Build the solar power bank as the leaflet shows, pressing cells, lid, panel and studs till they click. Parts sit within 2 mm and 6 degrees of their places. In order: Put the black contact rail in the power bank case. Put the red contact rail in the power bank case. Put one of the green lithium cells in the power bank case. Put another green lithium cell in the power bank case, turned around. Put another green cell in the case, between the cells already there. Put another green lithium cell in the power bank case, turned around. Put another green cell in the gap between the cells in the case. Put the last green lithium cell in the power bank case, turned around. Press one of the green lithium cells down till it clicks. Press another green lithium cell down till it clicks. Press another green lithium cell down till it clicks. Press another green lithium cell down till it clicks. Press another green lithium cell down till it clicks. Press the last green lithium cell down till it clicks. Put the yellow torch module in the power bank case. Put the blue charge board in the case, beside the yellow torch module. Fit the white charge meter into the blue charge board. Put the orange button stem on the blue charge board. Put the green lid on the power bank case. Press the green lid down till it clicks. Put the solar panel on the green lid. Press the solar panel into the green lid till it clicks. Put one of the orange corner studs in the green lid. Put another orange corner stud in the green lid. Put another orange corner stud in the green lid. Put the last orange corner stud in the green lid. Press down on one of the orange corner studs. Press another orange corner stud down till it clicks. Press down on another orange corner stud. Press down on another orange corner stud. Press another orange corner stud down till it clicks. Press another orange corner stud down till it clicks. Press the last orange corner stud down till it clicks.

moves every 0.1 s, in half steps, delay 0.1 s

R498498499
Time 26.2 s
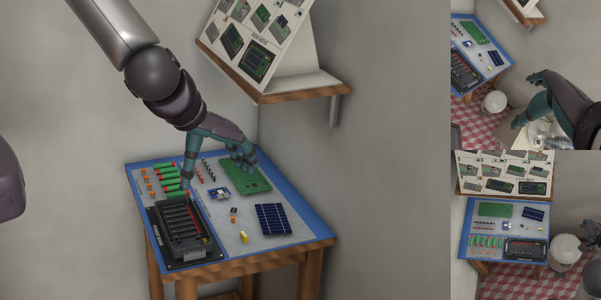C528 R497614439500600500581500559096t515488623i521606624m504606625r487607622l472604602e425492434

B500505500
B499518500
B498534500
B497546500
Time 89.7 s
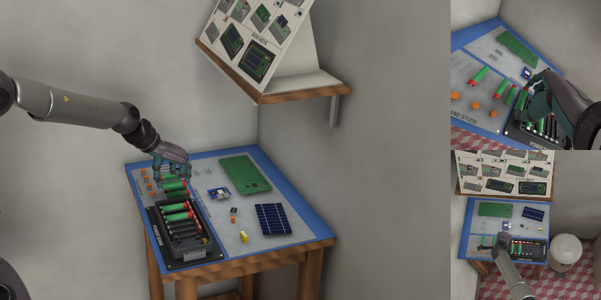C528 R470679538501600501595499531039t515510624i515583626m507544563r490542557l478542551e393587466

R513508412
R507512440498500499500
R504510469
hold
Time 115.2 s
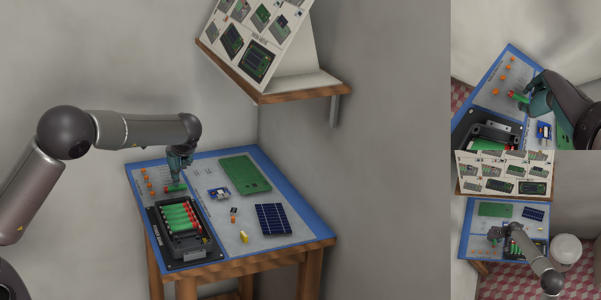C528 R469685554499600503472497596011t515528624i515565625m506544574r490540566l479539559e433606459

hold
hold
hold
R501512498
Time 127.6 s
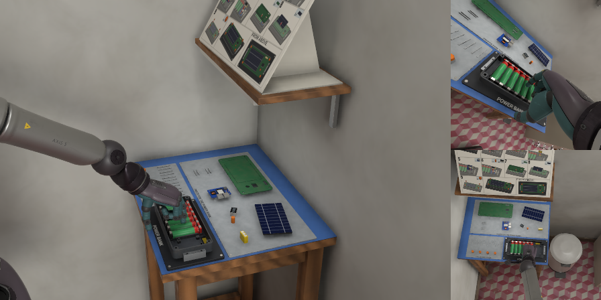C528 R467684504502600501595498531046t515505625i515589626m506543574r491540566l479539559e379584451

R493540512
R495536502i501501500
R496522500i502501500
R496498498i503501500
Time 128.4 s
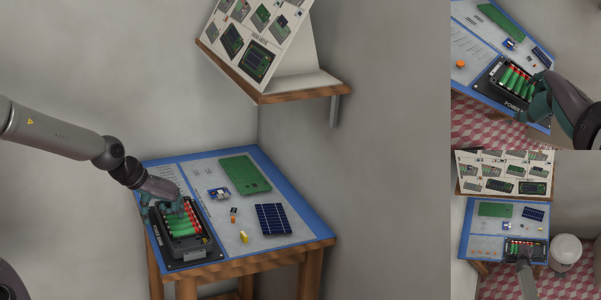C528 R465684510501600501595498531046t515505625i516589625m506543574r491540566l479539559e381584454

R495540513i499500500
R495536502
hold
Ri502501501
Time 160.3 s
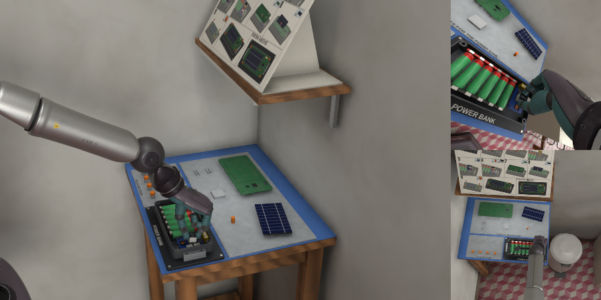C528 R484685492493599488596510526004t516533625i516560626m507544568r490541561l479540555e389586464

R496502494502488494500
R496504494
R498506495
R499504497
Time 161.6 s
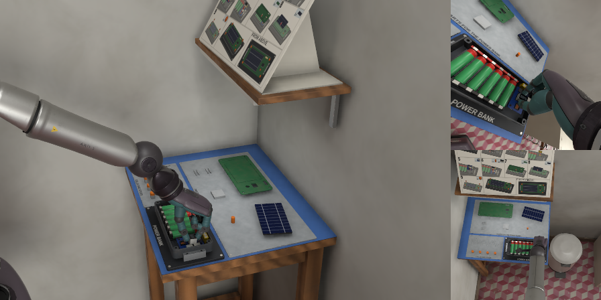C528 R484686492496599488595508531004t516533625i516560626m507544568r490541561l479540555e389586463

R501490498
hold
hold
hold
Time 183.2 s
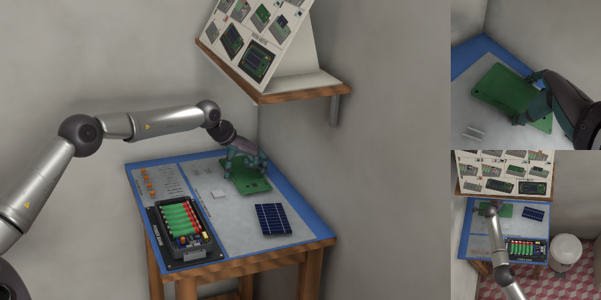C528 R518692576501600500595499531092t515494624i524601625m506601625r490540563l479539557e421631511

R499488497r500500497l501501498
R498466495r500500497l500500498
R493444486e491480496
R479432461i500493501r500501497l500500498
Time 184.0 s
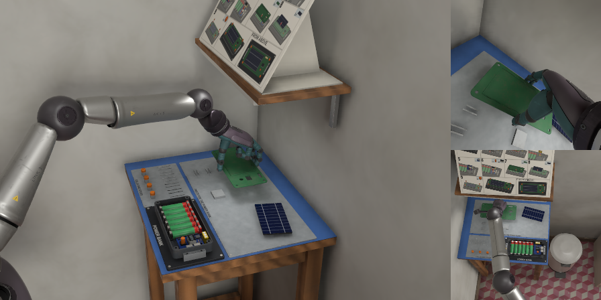C528 R510680563501600501595498531092t515494624i524600625m506600625r490541557l478540552e409614505

R427498379
R427500379r500502499l500501499
R427502379
R426500381
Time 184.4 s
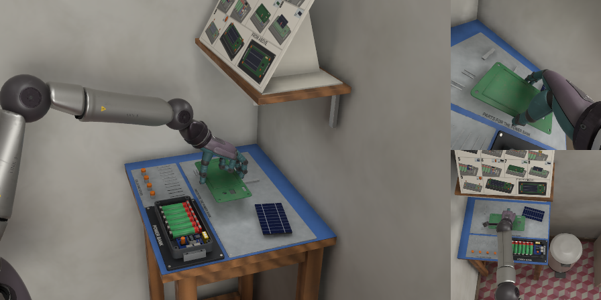C528 R499680546502600501595498531092t515494624i524600625m506600625r490542556l478541551e400602496

R428500381
R429500379
R428502381
R431504385
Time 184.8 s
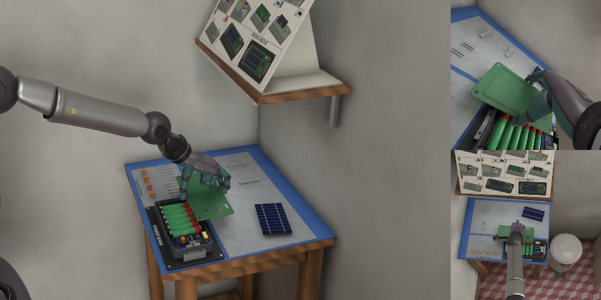C528 R488680526502600501595498531092t515494624i524600625m506600625r490543556l478542551e390592482

R437508396
R451514421
R468518448
R483514473
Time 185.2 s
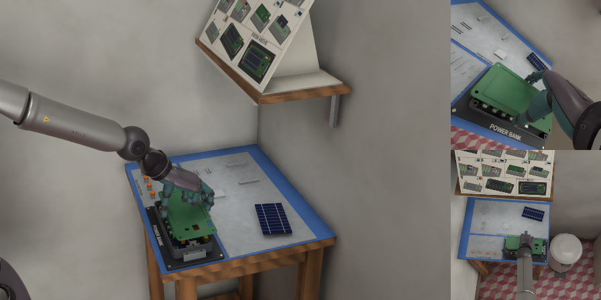C528 R477682510501600501595499531092t515494624i524600625m506600625r490543556l478542551e382586466

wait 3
R499498497
hold
R499500497
R497502497498500499500
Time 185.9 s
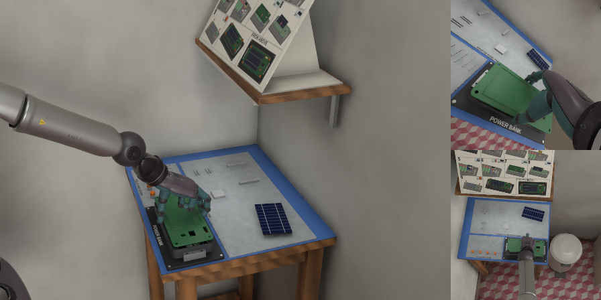C528 R477683509501600500595499531092t515494624i524600625m506600625r490543556l478542551e382586465

R497506497
R498508499
R498510499
R498510499
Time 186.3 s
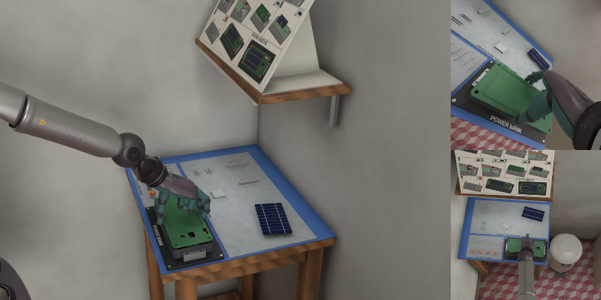C528 R476684508501600499595499531092t515494624i524600625m506600625r490543556l478542550e382586466

R499508497
R499504497500502500500
hold
hold
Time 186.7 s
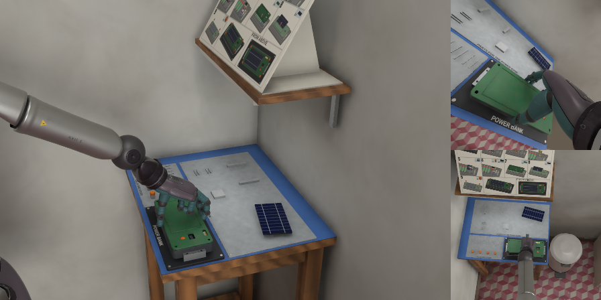C528 R476685508501600499595499530092t515494624i524600625m506600625r490543556l478542551e382586467

hold
Rt502513502
hold
hold
hold
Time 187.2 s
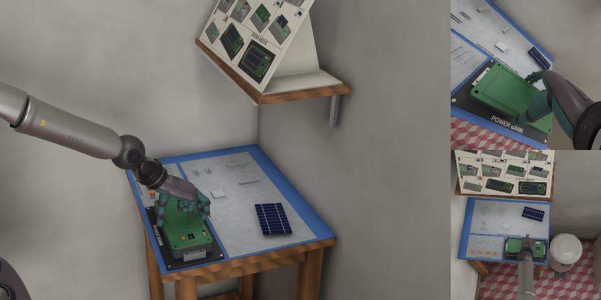C528 R476685508501600499595499530092t515494624i524600625m506600625r490543556l478542551e382586467

hold
R498500499
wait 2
R501500498502500501500t500510501i499495501m500495500
R501500498504500502500t500503500i500498500m500498500
R499500497502500501500t500499500i500501500m500501500
R499500497498500499500t500497500i500503500m500503500
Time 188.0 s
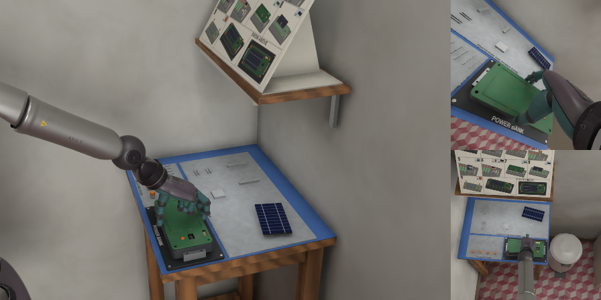C528 R476685509501600500595499530094t515492624i524601625m506601625r490543556l478542551e383586467

Rt500496499i500504499m500505500
Rt500496499i500503499m500505500r500498504l501499504
R501494498m500503500l500499503
R499488497r500498507l501498505
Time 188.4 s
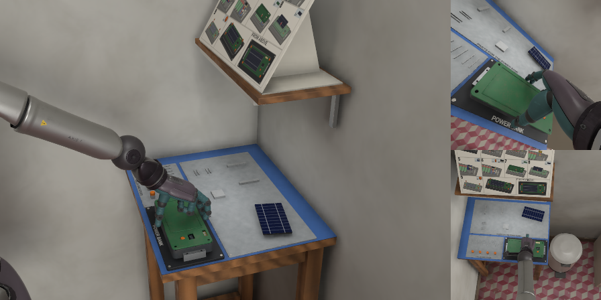C528 R476686508501600499595499530096t515488623i524605624m506606625r490542558l478541553e382586468

R489474495499500502500l500499502
R474466489500500504500l500500502
R450470479499498508500r500500502l500500502
R430482471499498513500r500500502
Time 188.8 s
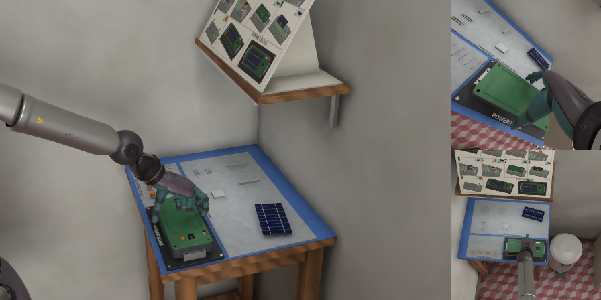C528 R474682508500600499595500530096t515487623i524606624m506607625r490540563l478540556e381585465

R432494472499498513500r500500502l500500502
R446506478498500510500l500500502
R469530485
R485552494l501499501
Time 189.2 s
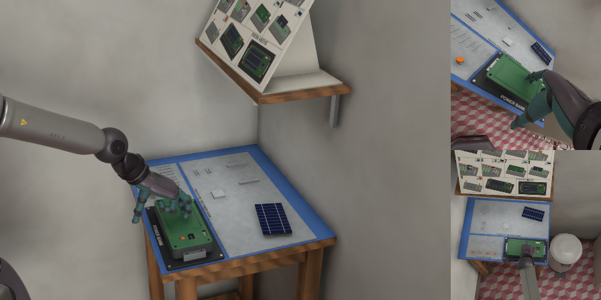C528 R463682503494600498595507531096t515487623i524606624m506607625r490540566l478540559e377584452

R494546498
R493542495
Rm501502503
Rm501503504
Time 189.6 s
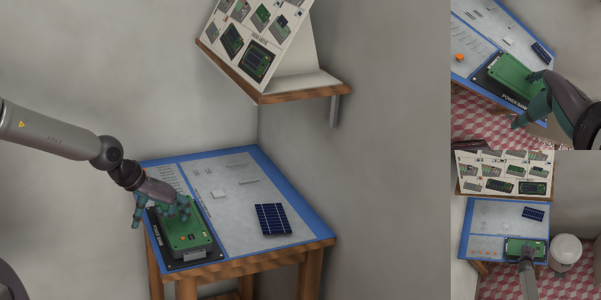C528 R464684504499600500595501531096t515487623i524605624m506604622r490540566l479539559e377584454

Rm501504505
hold
Rm502506505
Ri500501500m502508505
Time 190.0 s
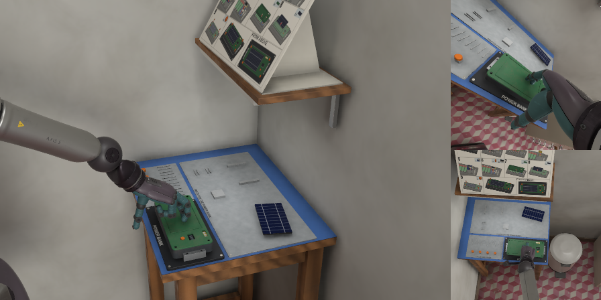C528 R464684504501600500595499531096t515487623i524606624m506602623r490540566l479539559e377584454

hold
R487524495t500510502i500491502m501495503
R488500493i500489502m501495501
R496478494t500508501i500494500m501495500
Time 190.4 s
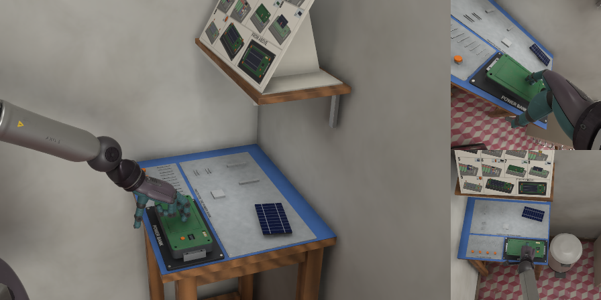C528 R464683504500600500595500531090t515495624i524598626m505601625r490540566l479539559e377584453

R518468499496502516500t500503500i500497500m501494501
R554466505499506508500t500509501i500498500m500493500
R592476514501508503500t501526500i499488501m500488499r500500497l500501498e527512602
R618488519503510499500t500499500i500500499m500499500r499500500l500500501
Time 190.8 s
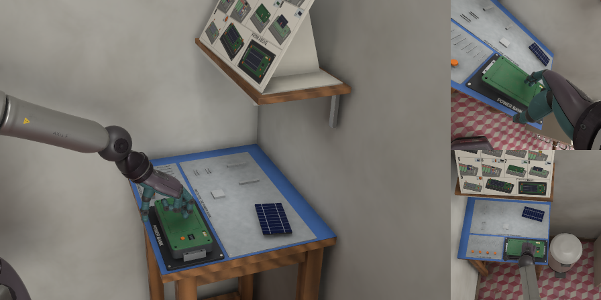C528 R471679505495600498596506529069t515508626i523592626m506592625r491540565l479539559e379585459

R632496520502510496500i500503499m500503500l500500501
R637498520502512494500r500500502
R637500520502512494500
R637500520503512493500
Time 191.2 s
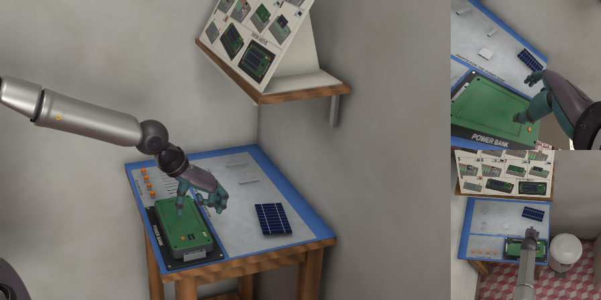C528 R490678508496600499597504523080t515500625i523595625m506595625r490540566l479539560e387588474

R637500520503512493500
R637500520503512493500
R637500520503512493500
R630510520500512494500
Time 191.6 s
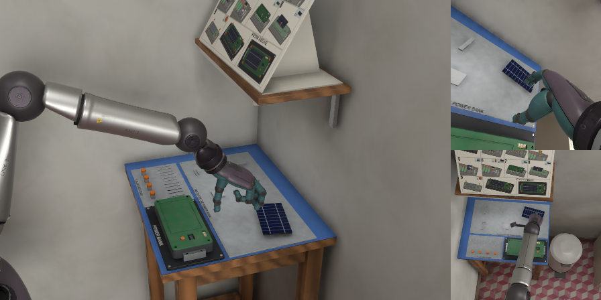C528 R513678512499600500599501517081t515499625i523595625m506595625r490540566l479539560e402597485

R614532517500510494500
R590550513500508494500
R555552508
R527542503
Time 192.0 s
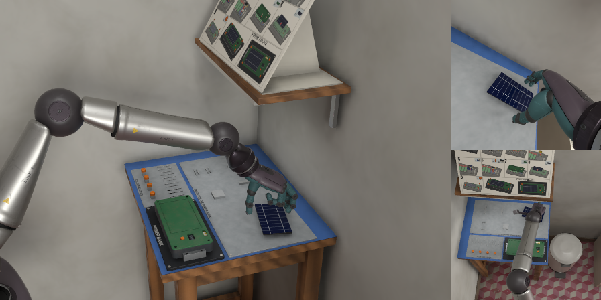C528 R532685515502600500599498511081t515499625i523595625m506595625r490540566l479539560e420610493

R509524499
R503512499
hold
hold
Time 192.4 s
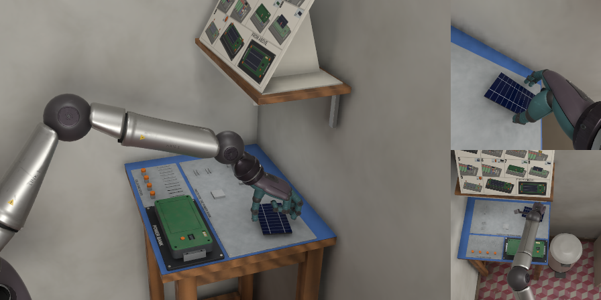C528 R534688515503600500599497511081t515499625i523595625m506595625r490540566l479539560e421612493

hold
R499506497
R499514497
R499520497
R498520499
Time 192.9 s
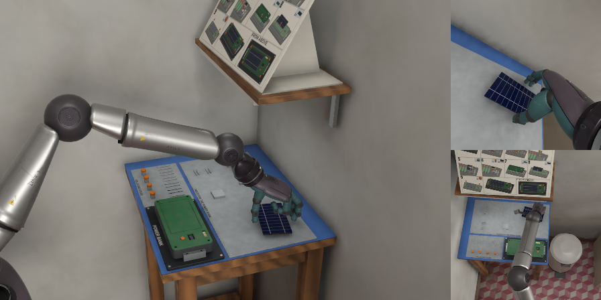C528 R534690515503600500599497511081t515499625i523595625m506595625r490540566l479539560e422612493

R498514499
hold
hold
R499500497
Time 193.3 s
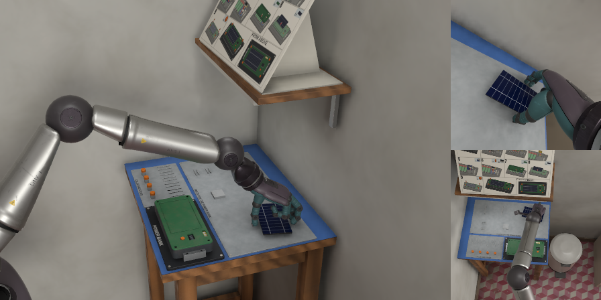C528 R534692515503600500599497511081t515499625i523595625m506595625r490540566l479539560e422613494

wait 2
Rt500503499i500494500m500495500
hold
Rt500504500i500494500m500495500
Rt500506500i500494500m500495500
Rt500506500i500494500m500495500
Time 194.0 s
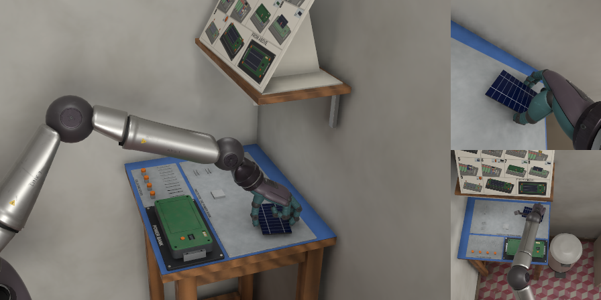C528 R534692515503600500599497511072t515502624i523588625m506589625r490540566l479539560e422613494

Rt500501500i500499500m500495500
Rt500503500i500498500m500499500
Rt500509501i500496501m500498500r500500499l500500499
Rt500514501i500494501m500496500r500500497l501500497
Rt501514500i500494500
R499498497i499493499m500495499r500500497l501500497
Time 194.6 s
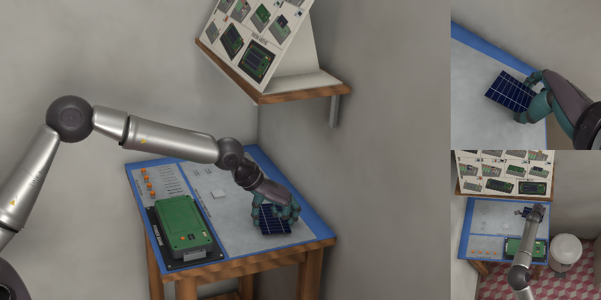C528 R534692515503600500599497511068t515504624i524587626m506587625r490540565l479539559e422613494

R499494497r500500497l501500497
R496478498r500500497
R494454500i500493500r500500497l500500498
R473436497500498500500
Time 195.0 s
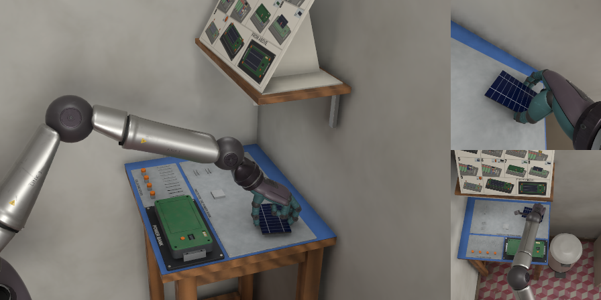C528 R533690515503600500599497511068t515504624i523586625m506587625r491540561l480539555e421612493

R440432493498494499500m500495500r500501497l500501498
R405444489496490500500e415436480
R380466487496486500500e400432476
R367484486494486500500r499501499l500501499e396436470
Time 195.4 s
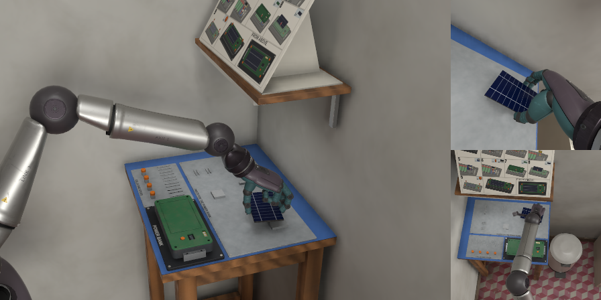C528 R523680514504600499599496514068t515504624i524587625m506587625r491541558l479540552e409602490

R364496484494486500500e396440459
R361500486494486500500e397446451
R362500484494484500500r500501499l500501499e399452445
R364500484494486500500
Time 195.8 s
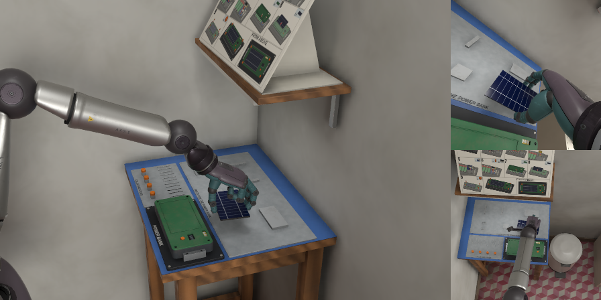C528 R501679512505600496597496522068t515504624i524587625m506587625r490541557l479541552e392593483

R370502485496486500500
R391504487496488500500
R418508490
R448508494497494501500
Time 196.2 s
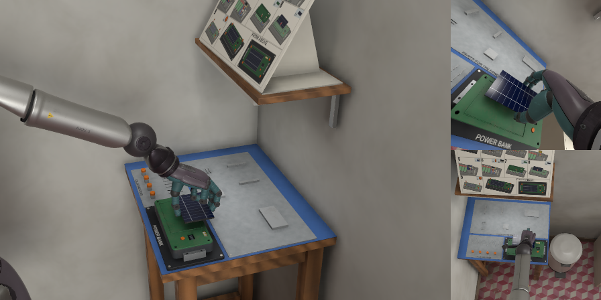C528 R483679510506600494596496529068t515504624i524587625m506587625r490542556l478542551e380588475

hold
hold
hold
hold
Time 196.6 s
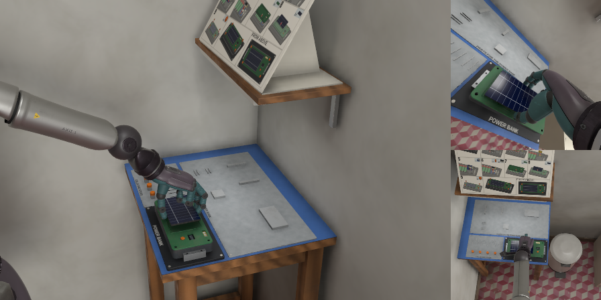C528 R476681509506600493595497532068t515504624i524587625m506587625r490542556l478542551e377587471

R501502498497500501500
R501508498
R501510498
R501510498
hold
